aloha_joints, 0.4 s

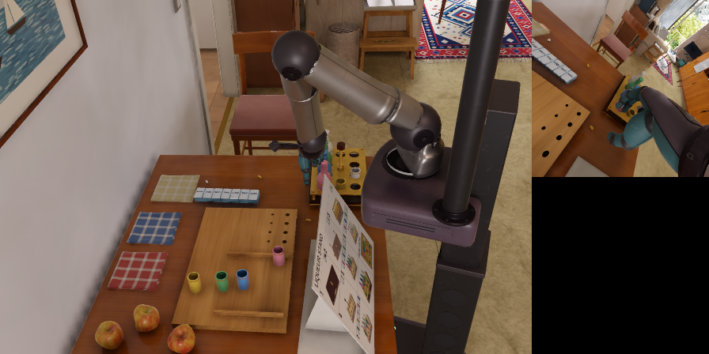R joints -31 52 -36 133 47 -12 30, 379 -118 205, 0 0 -100, 37 -93 0, 49, tips 15 14 124, 24 78 125, 6 79 125, -10 40 66, -22 39 59. Torso joints 840. Base. Camera -72 1106 1200, 34 -72 -61, -92 -38 -7
[-0.538, 0.904, -0.627, 2.324, 0.827, -0.206, 0.524, 0.51, 0.015, 0.014, 0.124, 0.024, 0.078, 0.125, 0.006, 0.079, 0.125, -0.010, 0.040, 0.066, -0.022, 0.039, 0.059, 0.840, 0.000, 0.000, 0.000]

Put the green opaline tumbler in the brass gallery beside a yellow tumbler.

[-1.142, 1.173, -0.956, 2.182, 0.992, 0.255, 0.741, 0.51, 0.016, 0.014, 0.124, 0.024, 0.078, 0.125, 0.006, 0.079, 0.125, -0.010, 0.041, 0.065, -0.021, 0.039, 0.060, 0.841, 0.000, 0.000, 0.000]
